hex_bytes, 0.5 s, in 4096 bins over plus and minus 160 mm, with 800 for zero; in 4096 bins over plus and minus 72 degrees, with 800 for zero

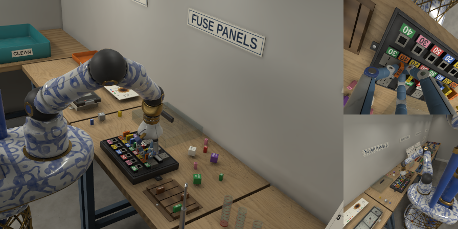R -35 814 1179, -3 100 3, -57 -4 82, 1, tips 0 -13 144, 4 5 145, -4 5 144. Base. Camera 874, 3 48 88, 100 -7 0

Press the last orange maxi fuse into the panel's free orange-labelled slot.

80880778A800800800FFF8006269739E5944A8C61D93FA84800800800
